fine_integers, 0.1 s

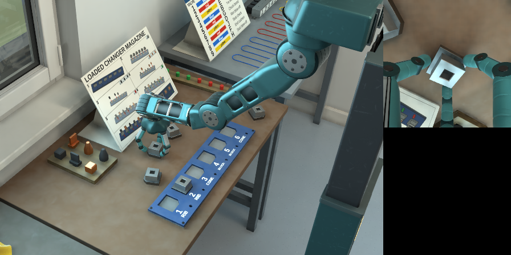R 549 -99 28, 0 0 -100, -18 98 0, 57, tips 0 -37 153, 32 18 153, -32 18 152. Base. Camera -181 1100 1264, 34 -69 -63, -88 -48 5
54867,-9856,2778,2910,-31265,39,5721,0,-3700,15258,3195,1845,15253,-3189,1841,15206,0,0,0

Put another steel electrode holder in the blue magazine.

54845,-9842,2789,2907,-31266,38,5360,0,-3400,15258,2895,1745,15253,-2989,1741,15206,2,0,0
